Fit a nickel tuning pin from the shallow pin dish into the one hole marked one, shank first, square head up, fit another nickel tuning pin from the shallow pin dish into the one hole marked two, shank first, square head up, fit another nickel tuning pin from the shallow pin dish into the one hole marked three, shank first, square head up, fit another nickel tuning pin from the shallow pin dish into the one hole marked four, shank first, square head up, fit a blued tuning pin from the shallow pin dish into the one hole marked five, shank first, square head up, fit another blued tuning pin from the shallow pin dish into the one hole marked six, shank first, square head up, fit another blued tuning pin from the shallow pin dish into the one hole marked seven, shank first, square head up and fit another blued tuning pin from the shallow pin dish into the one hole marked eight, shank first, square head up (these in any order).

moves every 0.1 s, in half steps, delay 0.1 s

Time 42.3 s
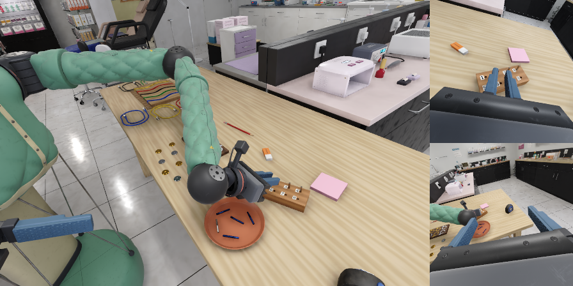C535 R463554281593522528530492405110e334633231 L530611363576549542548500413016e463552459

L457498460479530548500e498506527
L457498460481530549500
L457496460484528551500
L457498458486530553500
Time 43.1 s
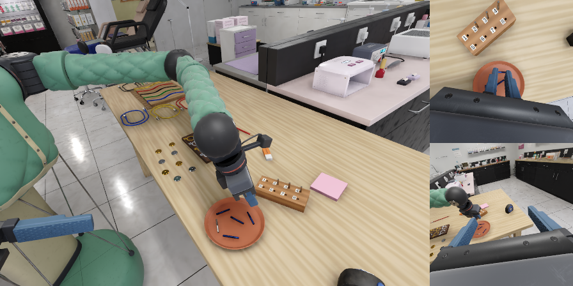C535 R463554281593522528530492405110e335633230 L513611345528596503508500400016e462556466

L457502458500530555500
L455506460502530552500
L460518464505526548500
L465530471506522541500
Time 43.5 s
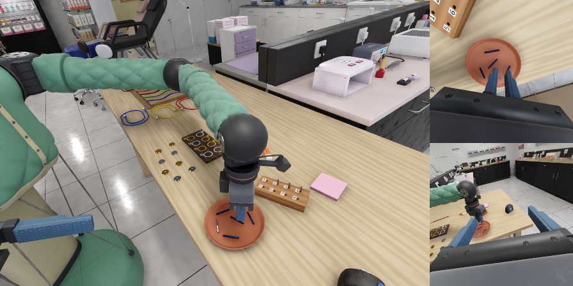C535 R463554281593522528530492405110e335633230 L505612336491600501486500401016e462561455

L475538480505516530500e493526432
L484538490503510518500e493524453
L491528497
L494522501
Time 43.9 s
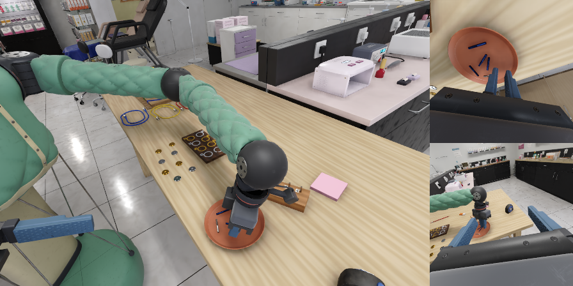C535 R463554281593522528530492405110e334633230 L500621332472596506476500403016e461566444

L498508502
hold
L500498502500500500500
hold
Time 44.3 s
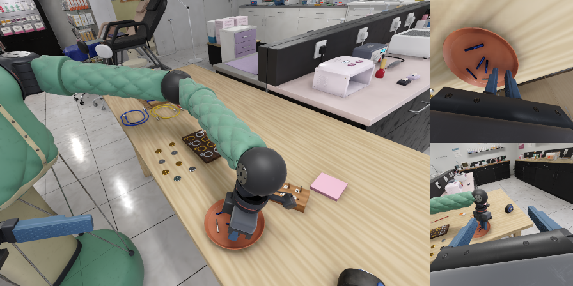C535 R463554281593522528530492405110e334633230 L500623332472596507476500403016e461568443

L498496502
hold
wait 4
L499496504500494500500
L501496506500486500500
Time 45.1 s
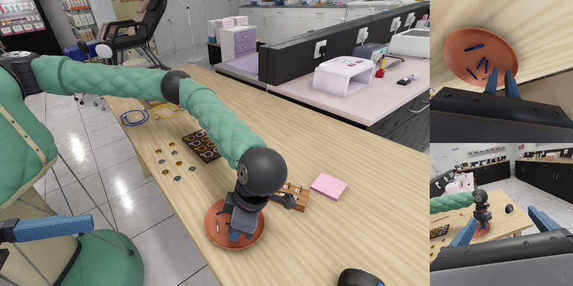C535 R463554281593522528530492405110e334633231 L500623332472596507477500403016e461568443

L504496510500472500500
L506498511500458500500
L508498515500446502500e497516521
L508496515500440502500e498514525
